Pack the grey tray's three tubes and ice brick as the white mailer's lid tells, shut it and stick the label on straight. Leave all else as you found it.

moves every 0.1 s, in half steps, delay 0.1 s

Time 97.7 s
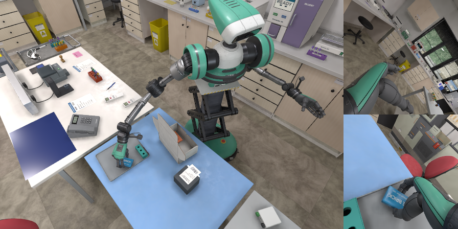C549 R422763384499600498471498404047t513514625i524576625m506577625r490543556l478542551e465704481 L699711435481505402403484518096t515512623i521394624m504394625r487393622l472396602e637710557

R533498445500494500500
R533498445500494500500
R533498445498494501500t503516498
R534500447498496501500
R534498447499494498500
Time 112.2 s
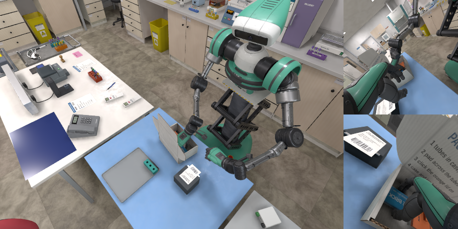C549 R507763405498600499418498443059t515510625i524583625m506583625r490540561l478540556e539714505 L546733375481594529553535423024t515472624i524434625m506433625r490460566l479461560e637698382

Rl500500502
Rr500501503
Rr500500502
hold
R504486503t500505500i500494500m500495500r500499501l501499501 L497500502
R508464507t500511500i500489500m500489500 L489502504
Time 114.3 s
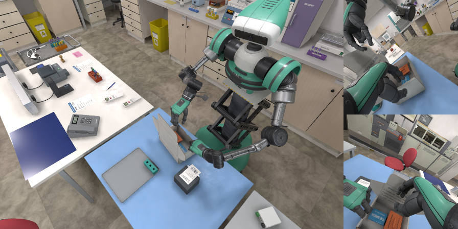C549 R503696408503597475419488443020t515529625i524564625m506564625r490540566l479540560e517695507 L524739394479593529553536423024t515472624i524434625m506433625r490460566l479461560e622704389

R458454478e482458487 L489512522
R452484467e479458491 L493518513500502500500
R449496466498500501500e485464490 L497522506
R460514474 L499524503
R478534485 L500522500
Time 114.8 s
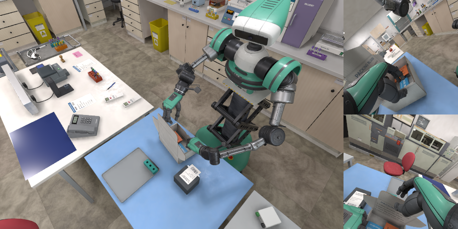C549 R493688403504596472418488443020t515529625i524564625m506564625r490540566l479540560e514687504 L522743398480593529553536423024t515472624i524434625m506433625r490460566l479461560e620705391

R493554495 L503524501
R498558501 L500522500
R498544501 L500516500
hold
R502504499
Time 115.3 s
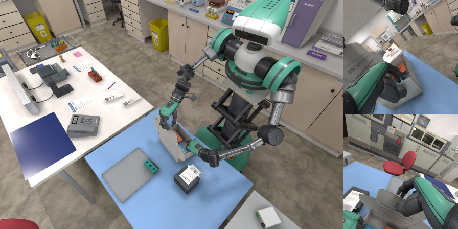C549 R490699401504596472419487443020t515529625i524564625m506564625r490540566l479540560e516692506 L522748398480593529552536423024t515472624i524434625m506433625r490460566l479461560e619706392

R503498501
hold
Rt500504500i500497500m500498500 Lt500497500i500503500m500503500
Rt500506500i500495500m500496500 Lt500495500i500505500m500505500
Rt500506500i500495500m500496500 Lt500495500i500505500m500505500
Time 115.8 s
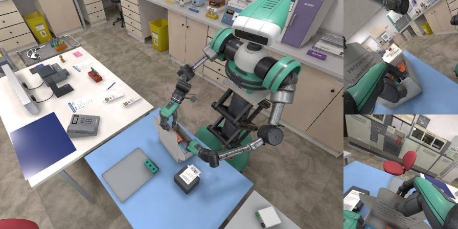C549 R490699401504596472419487444018t515531625i524563625m506563625r490540566l479540560e516692506 L522748398479593529553536423021t515471624i524435626m506435625r490460566l479461560e619706392

Rt500505500i500495500m500495500 Lt500496500i500506500m500505500
Rt500505500i500495500m500495500 Lt500501500i500506500m500505500
Rt500505500i500495500m500495500 Li500506500m500505500
Rt500505500i500494500m500495500 Li500506500m500505500
Rt500505500i500494500m500495500 Li500506500m500505500
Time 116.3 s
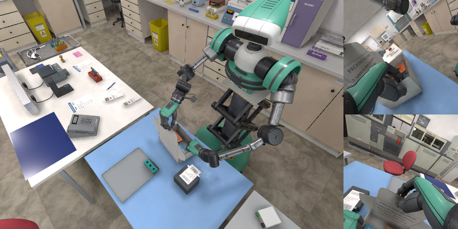C549 R490699401504596472419487444002t515539625i524556626m506556625r490540566l479540560e516692506 L522748398479593529553536423011t515469624i524444626m506443625r490460566l479461560e619706392

Rt500502499i500498499m500499500 Li500505500m500505500
Rt500509497i499496498m500498499r500500499l500500499 Lt500496499i499503499m500501499
Rt501516494i498494497m500496497r500500497l500500497 Lt501489497i498505497m499503497r500500498l500500498
Rt502519492i497491496m499493496l501500497 Lt502483495i498508496m499505496r500500497
Rr500500497 Lt502482494i498508496m499506497l501500497
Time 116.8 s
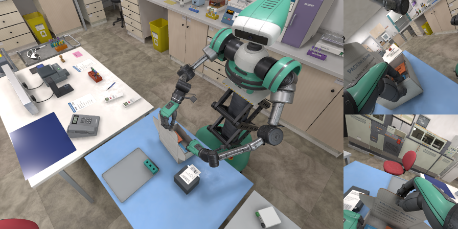C549 R491699401504596472418487444000t515541625i524554626m507554625r490540564l478540558e516692506 L522748398479593529553536423006t514469624i523448626m506447624r490460565l479461559e619706392

Ri497490496m499492496r500500497l501501498 Li498507496m500505498r500500497
Rl501500498 Li498507496r500500497l501499497
Rt502517494r500500497l500500498 L500500500500500500500
Rr500500497l500500498 Lt502484495i499506497m499506497r500500497l500500498
Ll500500498
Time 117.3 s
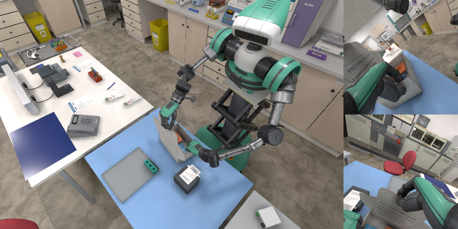C549 R490699400504596472418487444000t515541624i523554626m506554625r490540561l479540555e516692506 L522749397480594529553535423004t515467623i523448625m506447624r490460561l479460555e619706392

Rr500501497l500501498 Lt502485496r500499497l500500498
hold
L499496503l500499498
Rr500501499l500501498 Lr499499499
hold
hold
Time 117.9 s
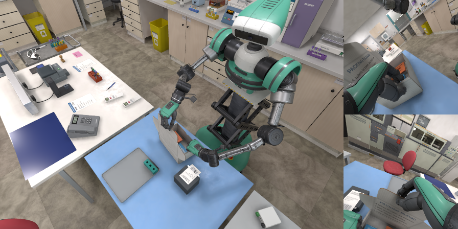C549 R490699401504596472418487444000t515541624i523554626m506554625r490541557l478541551e516692506 L522748398480594528553535423005t515467624i523448625m505447624r490459557l478459552e619706392

R505500504492500511500t502517493r499501499 Lt501485495r500499499l500499499
R511500508483500523500
R517504514477500536500
R521504513473500542500
R521506513472500541500
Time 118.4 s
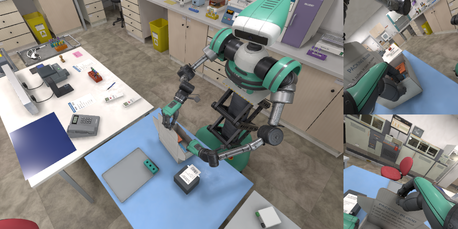C549 R492699402488591461423466446000t515542624i523555626m506554625r490542556l478542551e517699515 L522748398480594529553535423004t515467624i523448625m505447624r490458556l478458551e619706392

R521508513475500537500e515536551
R522512515473500538500e519536551
R523516517472500543500e529542552
R527522519469500547500t501516494i498487495r500501500e543548552
R528530521467500548500e550548548
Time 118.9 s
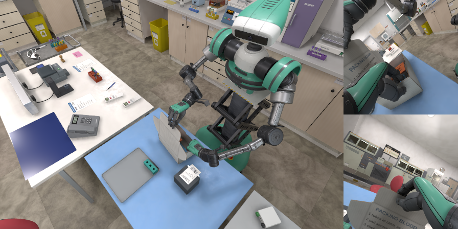C549 R496700405459569441441430459000t516542624i523556626m506554625r490542556l478542551e524709527 L522748398480594528553535423004t515467624i523448625m505447624r490458556l478458551e619706392

R527540519467500548500e552544540
R523548517468502550500t500515494i497487495e545536528
R518558513468502550500e532524512
R514564508469500547500t499513495i497485495m499489495
R506564503474498540500
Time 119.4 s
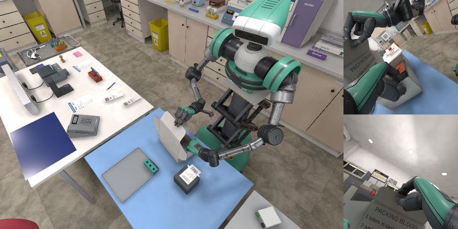C549 R502707409438528427476404484000t516544623i524557626m506556626r490543556l478542551e533716533 L522748398479594528553535423004t514467624i523448625m505447624r490458556l478458551e619706392

R501560502478500535500
R494558497482500529500
R490554494485500522500
R490536494492500514500t501516494i497490496m500491495
hold
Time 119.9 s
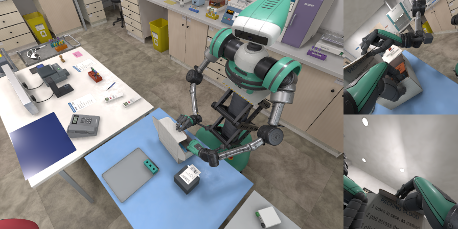C549 R502719409435498424502400502000t514540625i524553626m505555625r490543556l478542551e533716524 L522748398480594528553535423004t514467624i523447625m505447624r490458556l478458551e619706392

hold
hold
R504494503t502514495i499493497m500492497
R510482510t501505499i500498499m500497499
R516466521508500489500t500499500i500501500m500501500
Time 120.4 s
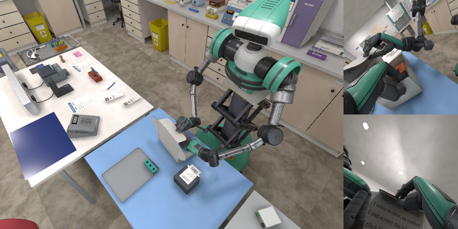C549 R503719409435496424503400502000t514540625i524553626m505554625r490543556l478542551e533716525 L522748398480594528553535423004t514467624i523448625m505447624r490458556l478458551e619706392

R516452532515500478500t500499500m500502500
R516446549519502469500t499498500i499501500m500502500 Lt500485495i499507497m500507496r500499500
R513450561523502467500t500497500i499501500m500503500
R513464564520500470500t500494500i500506500m500506500r500499501l500499501
R510476559515500478500t500490500i500511500m500510500r500498504
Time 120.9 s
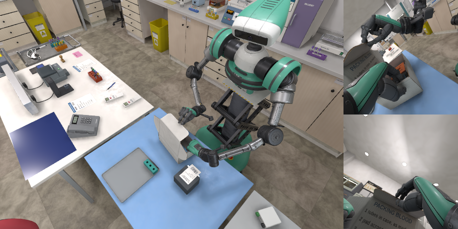C549 R506709420436522426482403487005t514538625i523556626m505558625r490543556l478542551e534716546 L522748398480594529553535423004t514467624i524447625m506447624r490457556l478458551e619706392

R504488537507500487500i500509499m501507500l500499504
R502494515t501494499i500505499m501503500r500499507l501497505
Rl501499506
Rt501499500r500500504
R500500500500500500500r500500502l500501503
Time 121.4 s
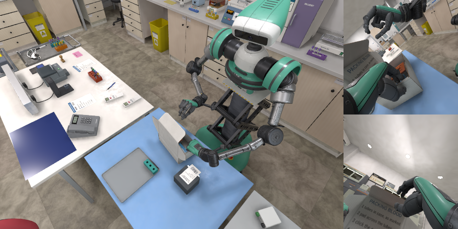C549 R507707426439530427474405482023t515528624i524566625m506565625r490541564l479539557e534714551 L522748398480594529553535423004t514467624i524447625m506447624r490457556l478458551e619706392

Rr500500502l500500502
hold
Lt500492498i499503499m500504498
Lt499500500i500501500m500501500
Lt500501500i500499500m500499500
Lt500501500i500498500m500498500
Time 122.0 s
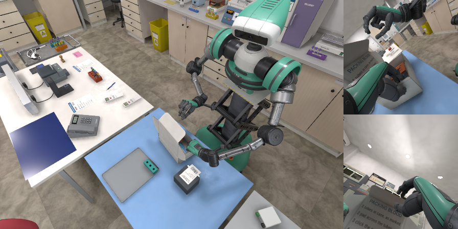C549 R507707426439530427474405482023t515528625i524566625m506565625r490541566l478539559e534714551 L522748398480594529553535423007t514468624i525447626m506446625r490457556l478458551e619706392

Lt500501500i500498500m500498500
Lt500502500i500497500m500497500
Lt500506500i500490500m500491501r500502503l500502503
Lr500503504l500501503
Lt501502500i499493500m500493500r500502506l501502506
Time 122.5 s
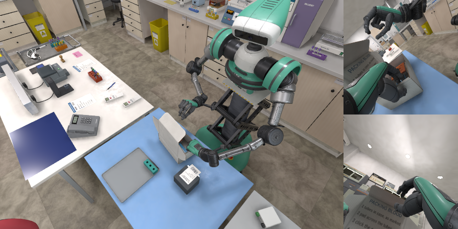C549 R507707426439530427474405482023t515528625i524566625m506565625r490541566l478539559e534714551 L522748398480594529553535423018t514473624i524440626m506439625r490458558l478459552e619706392

Lt501498500r500500504l500500504
R497500504500500496500 L500492500r500500503l500500503
R490502510500498488500 L500482500r500500502l500500502
R478506519500498479500 L500470500500498500500r500501503
R470510528501496472500 L500466500502496499500r500500502
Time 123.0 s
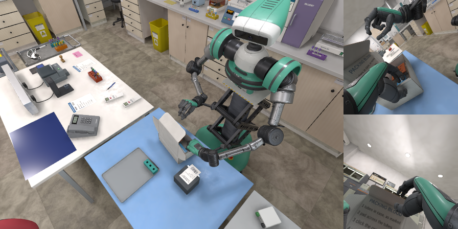C549 R506708427441534427469407482023t515528625i524566625m506565625r490541566l478539559e534713553 L522746398480594529553535423022t515472624i524435626m506435625r490460564l478460558e620706391

R464514534501494465500 L503464494508488498500r500500502l501500501
R460514539502494462500i500499500 L506464485517476493500
R459514537503496460500e479462544 L509466479524464489500l500501501e538500490
R458514535503496460500e476458539 L508466477528458489500l500501501e544502492
R458510531501496461500e476458534 L508470477528456489500e545504495
